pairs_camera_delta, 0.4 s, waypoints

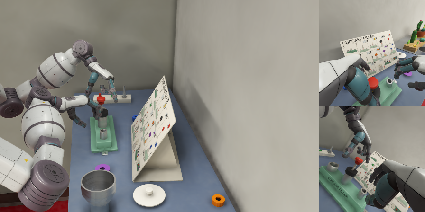R -306 59 1534, 37 71 60, 80 -57 18, 42, tips 21 27 153, 34 89 155, 9 90 155. L -272 -39 1641, -9 100 3, -99 -9 13, 86, tips 21 14 152, 22 -130 153, 8 -55 93. Base. Camera 914, 3 -89 -45

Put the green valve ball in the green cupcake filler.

R: position x=+17 y=+38 z=-40 rotation rx=+0.1 ry=-3.4 rz=-1.8 grip=-1 thumb thumb_x=+0 thumb_y=+0 thumb_z=+0 | L: position x=+0 y=-45 z=+27 rotation rx=+5.1 ry=-3.6 rz=-4.7 grip=+1 thumb thumb_x=+0 thumb_y=+0 thumb_z=+0 index index_x=+0 index_y=+1 index_z=+0 middle middle_x=+0 middle_y=+0 middle_z=+0 | base forward=+0 left=+0 turn_left=+0.0
